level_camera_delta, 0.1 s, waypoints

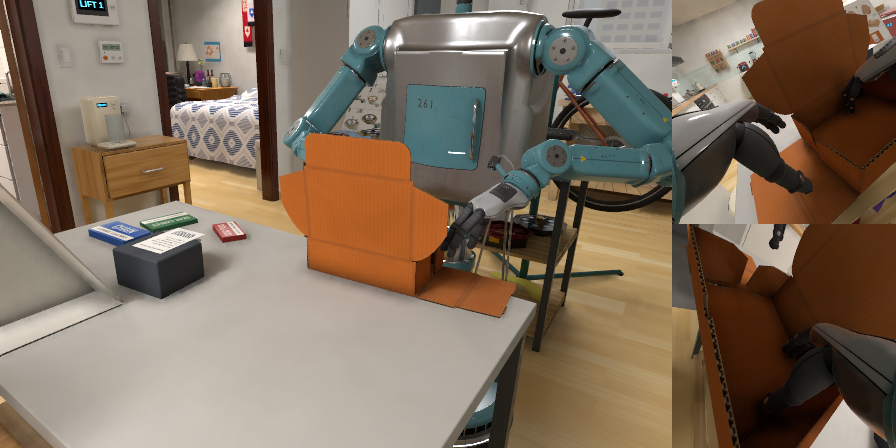R 30 398 910, 0 100 -1, 12 -1 -99, 83, tips 16 -1 125, 21 97 126, 4 96 125. L 235 329 808, -41 91 7, 64 23 74, 88, tips 15 4 125, 21 -98 126, 5 -98 125. Base. Camera 415, 0 34 94, 100 -1 0

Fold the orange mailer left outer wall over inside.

R500507503500499500502t500498500i500499500m500501500 L530512506513486503499t501500500i500499499m500500500 B500500500
